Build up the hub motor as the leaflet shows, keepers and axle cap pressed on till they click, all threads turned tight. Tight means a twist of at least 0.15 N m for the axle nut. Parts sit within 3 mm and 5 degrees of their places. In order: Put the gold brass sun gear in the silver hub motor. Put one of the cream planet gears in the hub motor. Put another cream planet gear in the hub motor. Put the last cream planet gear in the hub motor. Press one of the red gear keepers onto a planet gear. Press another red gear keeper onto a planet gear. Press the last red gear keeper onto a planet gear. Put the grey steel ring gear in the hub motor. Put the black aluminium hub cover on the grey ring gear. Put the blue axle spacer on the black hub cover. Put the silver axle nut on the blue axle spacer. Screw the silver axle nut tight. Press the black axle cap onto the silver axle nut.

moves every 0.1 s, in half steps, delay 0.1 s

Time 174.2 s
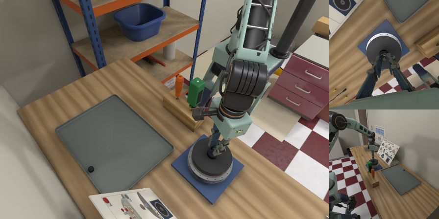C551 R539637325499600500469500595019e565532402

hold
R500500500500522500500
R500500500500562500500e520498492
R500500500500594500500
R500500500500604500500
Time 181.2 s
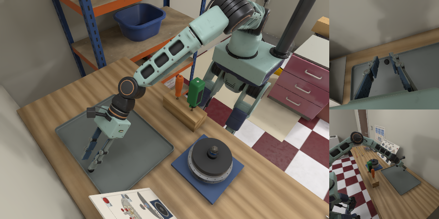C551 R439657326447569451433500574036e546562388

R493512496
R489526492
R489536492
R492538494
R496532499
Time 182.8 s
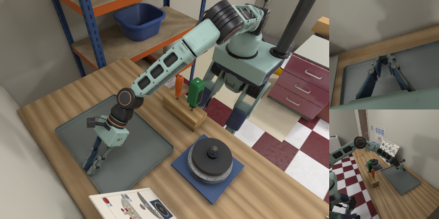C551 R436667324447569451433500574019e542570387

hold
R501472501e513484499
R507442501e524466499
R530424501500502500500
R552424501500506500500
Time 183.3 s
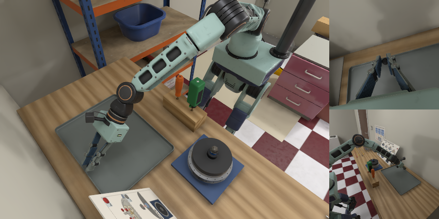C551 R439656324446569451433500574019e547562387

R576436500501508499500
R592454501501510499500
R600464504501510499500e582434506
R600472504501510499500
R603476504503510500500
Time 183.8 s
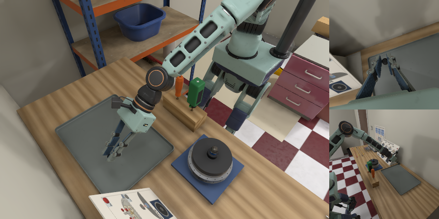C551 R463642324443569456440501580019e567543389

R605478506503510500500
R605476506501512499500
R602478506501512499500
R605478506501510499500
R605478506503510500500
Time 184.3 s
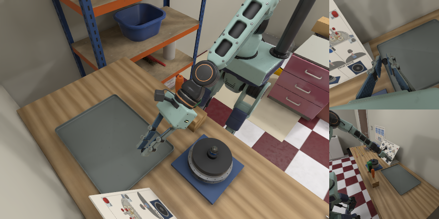C551 R491635325439569462448501585019e582529399

R605476503503512500500
R603474504501512499500
R603474504501510499500
R605474503500510500500
R602476503501510501500
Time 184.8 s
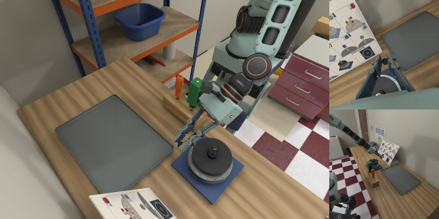C551 R519627326435569468457501590019e592521409

R599482503503510500500
R591498503501508499500
R576514500501506499500
R545528500
R518532499
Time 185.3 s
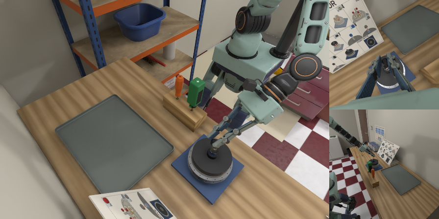C551 R541628326433569473462500593019e599521410

R503522500
hold
hold
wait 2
R501500499
R501502499
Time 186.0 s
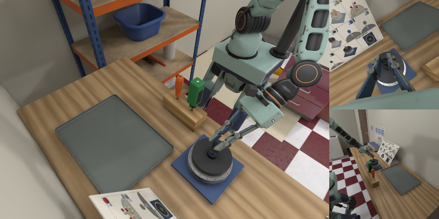C551 R541631326433570473462500593019e600522409

R500506500
R500510500
R501512501
R501512501
R500512500
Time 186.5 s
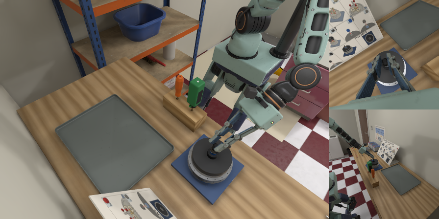C551 R541633326433569473462500593019e600522407

R500512500
R500514500
R500518500
R500520500
R499502499501500499500
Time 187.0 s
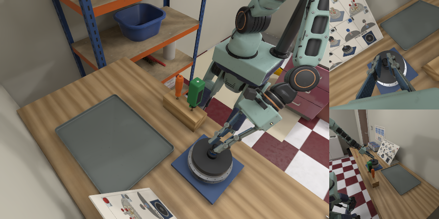C551 R541634326433569472462501593019e601523406

hold
R500502500
hold
hold
hold
R500500500
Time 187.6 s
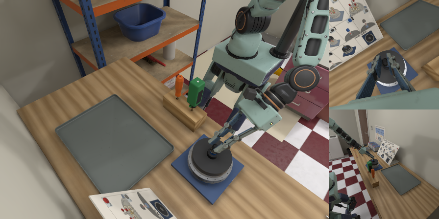C551 R541634326433569473462500593019e601523407

hold
hold
R500498500
R500496500
hold
hold
R500500500
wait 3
R500500500500500500510
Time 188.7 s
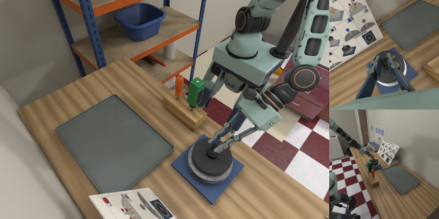C551 R541634326433569473462500593019e600523407

R500500500500500500507
hold
hold
R501490501
R503468500
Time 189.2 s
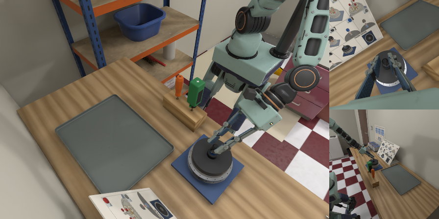C551 R541633326433569473462500593026e600522407

R508446503500500500540
R521434510500500500540
R533430516500500500540
R544440518500500500540
R544456518501502501540
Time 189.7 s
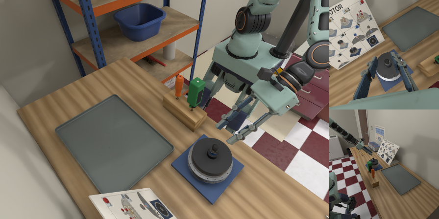C551 R548616329434569472462501592058e599516420

R535468513501502501540
R523478508500500500540
R510492504501500499540
R503498500501500499537
hold
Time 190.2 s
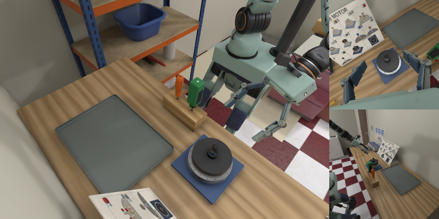C551 R554611331434570473462500593129e599514425

R500500500
hold
hold
hold
hold
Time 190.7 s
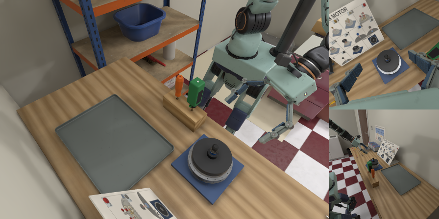C551 R554611331434570473462500593138e599514425

hold
hold
hold
hold
hold
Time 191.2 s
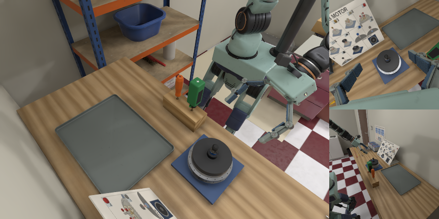C551 R554611331434570473462500593138e599514425

done
